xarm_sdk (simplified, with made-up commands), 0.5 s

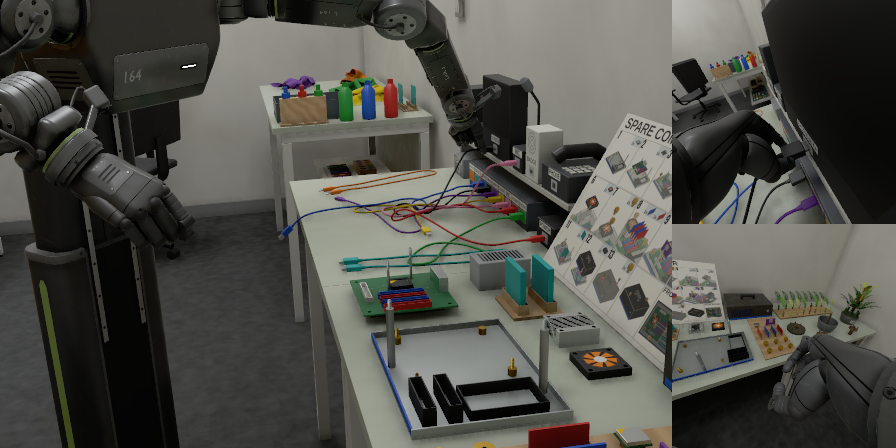R 423 -301 262, 4 50 -87, 100 -9 0, 8, tips 15 25 91, 15 55 92, 5 36 62, -8 34 56, -18 33 50. L 309 764 128, 32 34 -89, 67 -74 -4, 3, tips 12 -32 103, 12 -58 105, 5 -38 52, -9 -36 47, -18 -35 43. Base. Camera 1022 -859 519, -54 78 -30, 83 55 -6
right.set_servo_cartesian([422.9, -300.6, 262.0, -179.9, -30.1, 84.8])
right.set_gripper_position(86)
right.move_thumb(14.7, 24.6, 90.7)
right.move_index(14.9, 54.5, 91.7)
right.move_middle(5.0, 36.1, 62.4)
right.move_ring(-8.4, 33.6, 55.8)
right.move_little(-18.1, 33.0, 49.7)
left.set_servo_cartesian([309.4, 763.8, 128.1, -177.5, -27.5, 41.0])
left.set_gripper_position(31)
left.move_thumb(12.0, -32.4, 102.8)
left.move_index(12.2, -58.0, 104.5)
left.move_middle(5.1, -37.8, 52.4)
left.move_ring(-8.8, -35.7, 47.1)
left.move_little(-18.1, -34.6, 42.9)
base.move(0.0, 0.0, 0.0)

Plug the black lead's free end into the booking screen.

right.set_servo_cartesian([423.1, -300.1, 262.0, -179.8, -30.1, 84.7])
right.set_gripper_position(87)
right.move_index(14.8, 54.4, 91.7)
right.move_middle(5.0, 36.2, 62.4)
right.move_ring(-8.4, 33.6, 56.0)
right.move_little(-17.5, 32.3, 49.8)
left.set_servo_cartesian([311.2, 764.4, 128.0, -177.5, -27.6, 40.8])
left.set_gripper_position(0)
left.move_thumb(17.9, -64.9, 82.2)
left.move_index(25.1, -6.3, 64.7)
left.move_middle(5.1, -37.8, 52.3)
left.move_ring(-9.0, -35.9, 46.8)
left.move_little(-17.5, -33.9, 43.5)
base.move(0.1, 0.0, 0.0)
